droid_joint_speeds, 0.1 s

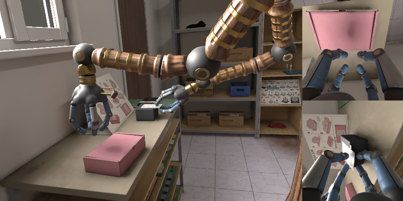R joints -60 -44 55 101 51 -13 -151, 605 -477 78, 88 12 -46, -42 66 -62, 39, tips 0 -30 179, 29 0 179, 0 29 179, -29 0 179. L joints -48 41 53 77 -32 -99 -55, 744 45 140, 5 0 -100, -65 76 -3, 47, tips 0 34 179, 33 0 179, 0 -33 179, -33 0 179. Torso joints 533. Base. Camera 266 786 454, 29 -92 -25, -96 -28 -8

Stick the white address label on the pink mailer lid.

[-0.01, -0.01, 0.00, 0.00, -0.03, 0.01, 0.04, 0.85, 0.000, 0.020, 0.000, -0.020, 0.000, 0.000, 0.000, -0.015, 0.000, 0.020, 0.000, 0.000, 0.00, 0.00, 0.00, 0.00, 0.00, 0.00, 0.00, 0.75, 0.000, 0.000, 0.000, 0.000, 0.000, 0.000, 0.000, 0.000, 0.000, 0.000, 0.000, 0.000, -0.001, 0.000, 0.000, 0.00]
